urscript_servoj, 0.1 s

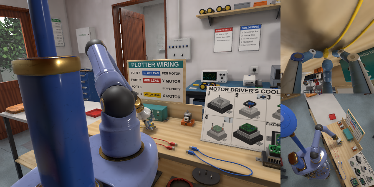R joints -58 54 -36 116 -42 3 64, 533 124 19, 48 -26 -84, 86 33 39, 27, tips 0 -22 139, 19 12 146, 18 -10 95. Torso joints 579. Base. Camera -386 -362 485, 83 51 -24, 51 -86 -6
servoj([-1.0186, 0.9374, -0.6278, 2.0282, -0.7304, 0.0485, 1.1226])
rq_move(206)
set_thumb([0.000, -0.022, 0.139])
set_index([0.019, 0.012, 0.146])
set_middle([0.018, -0.010, 0.095])
set_torso([0.579])
set_base([0.000, 0.000, 0.0000])

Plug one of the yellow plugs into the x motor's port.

set_base([0.000, 0.000, -0.0004])
